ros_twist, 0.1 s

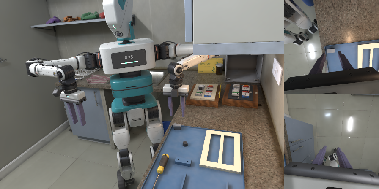R 420 -302 174, 0 0 -100, -61 -79 0, 46. L 377 212 105, 0 1 -100, 48 88 1, 54. Base. Camera 1340 -58 666, -92 8 -39, 14 98 -11

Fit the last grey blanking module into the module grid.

right_twist: {linear: {x: 0.000, y: 0.000, z: 0.000}, angular: {x: 0.00, y: 0.00, z: 0.00}}
right_gripper: {position: 0.046}
left_twist: {linear: {x: 0.003, y: -0.010, z: -0.094}, angular: {x: -0.02, y: 0.02, z: -0.06}}
left_gripper: {position: 0.054}
cmd_vel: {linear: {x: 0.000, y: 0.000}, angular: {z: 0.00}}
